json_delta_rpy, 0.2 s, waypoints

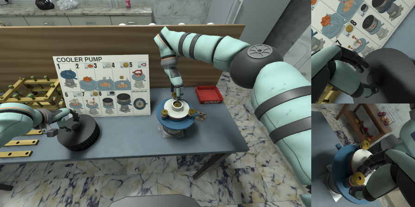R 522 -98 180, 1 1 -100, -96 -28 -1, 30, tips 13 18 104, 20 61 105, 5 60 104. L 437 328 99, 0 -1 -100, -99 16 0, 36, tips 13 -15 105, 20 -63 106, 5 -63 105. Base. Head -2 41. Camera 151 -1 552, 65 -3 -76, -4 -100 1

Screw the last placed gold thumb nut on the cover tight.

{"right": {"position": {"x": -0.9, "y": -1.2, "z": -0.9}, "rotation": {"roll": -0.6, "pitch": 0.1, "yaw": 27.5}, "grip": 0.39, "thumb": {"thumb_x": 0.2, "thumb_y": -0.3, "thumb_z": 0.0}, "index": {"index_x": -0.2, "index_y": 0.7, "index_z": 0.0}, "middle": {"middle_x": 0.1, "middle_y": 1.2, "middle_z": 0.2}}, "left": {"position": {"x": -0.1, "y": -0.3, "z": 0.2}, "thumb": {"thumb_x": 0.0, "thumb_y": -0.1, "thumb_z": 0.0}, "index": {"index_x": 0.0, "index_y": 0.1, "index_z": 0.0}, "middle": {"middle_x": 0.0, "middle_y": -0.5, "middle_z": -0.2}}}
